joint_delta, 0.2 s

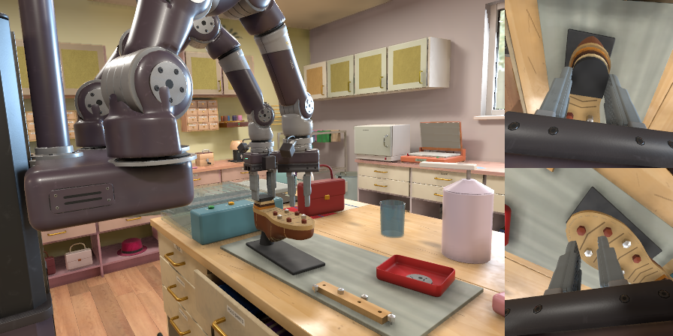R joints -15 22 41 87 -1 30 -29, 434 -90 980, 1 0 -100, -71 71 -1, 24. L joints -15 39 18 97 0 27 -79, 448 84 964, -1 0 -100, 100 -8 -1, 42. Torso joints 809. Base. Camera -96 -712 1178, 53 83 -14, 84 -54 -5

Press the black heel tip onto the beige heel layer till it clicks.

R501503499497500502499500 L501514504492501491498490 B500500500
